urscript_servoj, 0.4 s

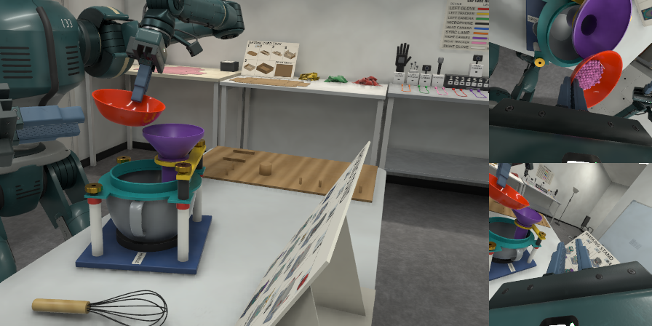R joints 69 57 -68 75 -13 61 -134, 569 -218 307, 24 97 -1, 69 -16 71, 20. L joints 107 46 -88 123 -73 68 -63, 370 54 287, 10 -45 -89, 59 -69 42, 3. Torso joints 345. Base. Camera 1096 -540 439, -58 76 -29, 79 62 4
servoj([1.1966, 0.9980, -1.1849, 1.3037, -0.2276, 1.0612, -2.3366]) # right
rq_move(209) # right
servoj([1.8723, 0.7952, -1.5414, 2.1490, -1.2704, 1.1784, -1.1076]) # left
rq_move(248) # left
set_torso([0.345])
set_base([0.000, 0.000, 0.0000])

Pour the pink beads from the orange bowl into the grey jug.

servoj([1.1967, 0.9986, -1.1849, 1.3048, -0.2277, 1.0605, -2.3364]) # right
servoj([1.7482, 0.8827, -1.4774, 2.0752, -1.0772, 1.1179, -1.2449]) # left
rq_move(255) # left
set_base([0.000, 0.000, 0.0001])
